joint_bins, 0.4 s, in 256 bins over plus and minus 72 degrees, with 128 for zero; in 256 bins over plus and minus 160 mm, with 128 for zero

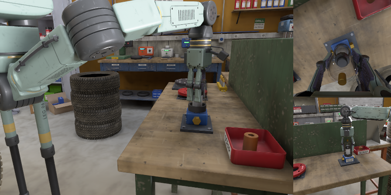R joints 11 114 -86 83 -67 96 83, 682 309 988, 0 0 -100, -15 -99 0, 56. Torso joints 615. Camera 826 -339 1157, -44 86 -27, 89 45 -2

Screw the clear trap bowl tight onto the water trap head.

128 127 129 128 127 129 213 106 127
